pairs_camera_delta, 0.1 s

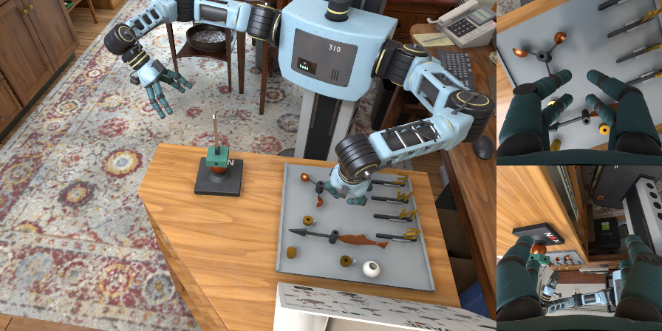R -222 -202 1060, 60 67 44, 33 -71 63, 112, tips 19 -66 131, 19 66 131, -19 66 131, -19 -66 131. L 244 65 862, 16 38 91, 87 39 -32, 18, tips 18 17 131, 19 -17 131, -19 -17 131, -19 17 131. Base. Camera 1584, 1 -66 -75

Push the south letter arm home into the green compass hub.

R: position x=+0 y=+0 z=+0 rotation rx=+0.0 ry=-0.1 rz=+0.0 index index_x=+0 index_y=+0 index_z=+0 middle middle_x=+0 middle_y=+0 middle_z=+0 ring ring_x=+0 ring_y=+0 ring_z=+0 | L: position x=+53 y=+21 z=-10 rotation rx=-5.3 ry=+10.7 rz=+17.8 grip=+1 thumb thumb_x=+0 thumb_y=+0 thumb_z=+0 index index_x=+0 index_y=+0 index_z=+0 middle middle_x=+0 middle_y=+0 middle_z=+0 ring ring_x=+0 ring_y=+0 ring_z=+0 | base forward=+0 left=+0 turn_left=+0.0
